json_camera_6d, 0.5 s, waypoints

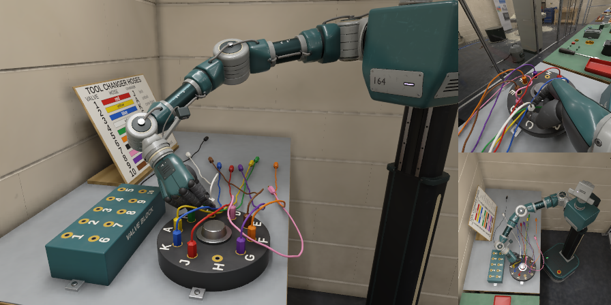R -43 111 702, 63 67 38, 19 35 -92, 3, tips 16 33 125, 16 57 126, 7 45 62, -11 43 55, -22 42 51. Base. Camera 404, 1 -95 -32
{"arm": {"position": [-0.043, 0.111, 0.702], "rotation": [0.751, -0.654, -0.090, 0.191, 0.345, -0.919], "gripper": 0.003, "thumb": [0.016, 0.033, 0.125], "index": [0.016, 0.057, 0.126], "middle": [0.007, 0.045, 0.062], "ring": [-0.011, 0.043, 0.055], "little": [-0.022, 0.042, 0.051]}, "base": [0.000, 0.000, 0.000]}

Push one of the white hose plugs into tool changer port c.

{"arm": {"position": [-0.042, 0.090, 0.695], "rotation": [0.750, -0.656, -0.090, 0.191, 0.345, -0.919], "gripper": 0.000, "thumb": [0.017, 0.053, 0.118], "index": [0.019, 0.038, 0.118], "middle": [0.007, 0.045, 0.062], "ring": [-0.010, 0.043, 0.056], "little": [-0.021, 0.042, 0.051]}, "base": [0.000, 0.000, 0.000]}
